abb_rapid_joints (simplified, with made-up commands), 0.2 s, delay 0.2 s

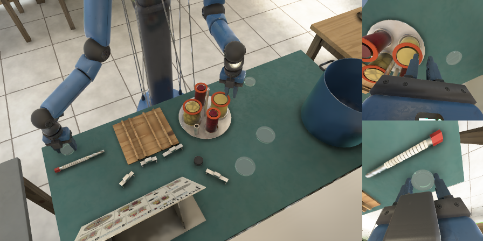R joints 60 14 66 1 -80 -46, 297 -591 34, 1 1 -100, -25 -97 -1, 57. L joints -17 -3 108 -5 -101 -32, 423 132 152, 9 6 -99, 73 67 11, 24. Torso joints 788. Base. Camera 972 -371 1013, -50 24 -83, 44 90 0
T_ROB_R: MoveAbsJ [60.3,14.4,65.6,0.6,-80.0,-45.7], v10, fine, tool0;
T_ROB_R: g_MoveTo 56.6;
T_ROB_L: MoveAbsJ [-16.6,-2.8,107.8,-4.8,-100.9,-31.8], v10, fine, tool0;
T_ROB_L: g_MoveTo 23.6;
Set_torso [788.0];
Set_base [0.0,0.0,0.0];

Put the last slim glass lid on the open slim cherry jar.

T_ROB_R: MoveAbsJ [51.0,3.8,85.0,0.6,-88.9,-36.3], v400, fine, tool0;
T_ROB_R: g_MoveTo 47.1;
T_ROB_L: MoveAbsJ [1.4,-12.2,114.9,4.4,-97.2,-59.5], v400, fine, tool0;
T_ROB_L: g_MoveTo 76.0;
Set_base [-0.1,0.1,0.0];
